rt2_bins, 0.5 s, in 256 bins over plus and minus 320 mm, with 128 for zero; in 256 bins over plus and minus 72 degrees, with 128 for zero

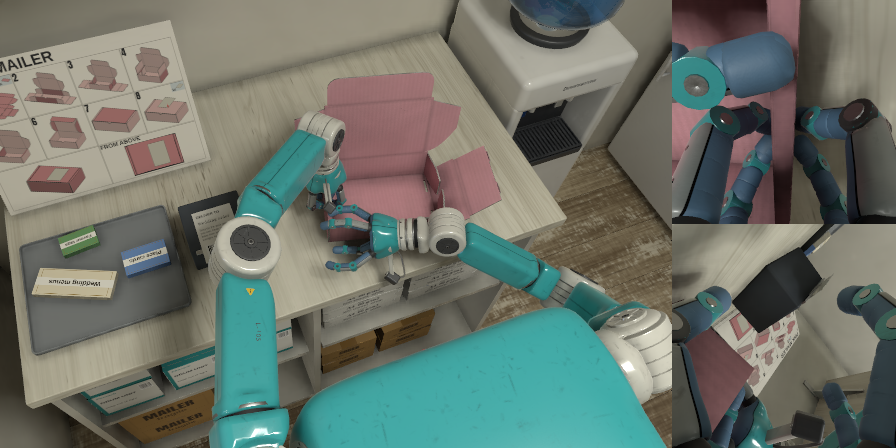R 452 26 933, 39 90 -22, 0 23 97, 92, tips 0 -53 123, 53 0 123, 0 53 123, -54 0 123. L 565 -2 893, 0 -6 -100, -53 84 -5, 11, tips 0 15 119, 10 0 119, 0 -10 119, -16 0 119. Base. Camera -70 240 1901, 48 -20 -85, -35 -94 2

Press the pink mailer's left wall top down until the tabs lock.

0 128 128 128 128 128 128 68 128 128 128 128 128 128 128 128 128 128 128 128 128 128 131 128 128 128 214 128 133 130 137 128 132 129 118 133 117 128 134 128 128 128
